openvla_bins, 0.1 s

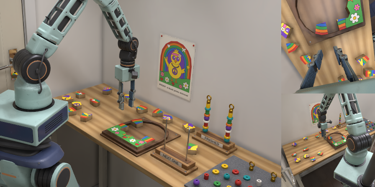R -65 45 1820, -4 92 39, -78 22 -59, 42. Base. Camera 848, 4 -92 -39

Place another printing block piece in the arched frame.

115 122 140 127 125 125 78 128 128 128
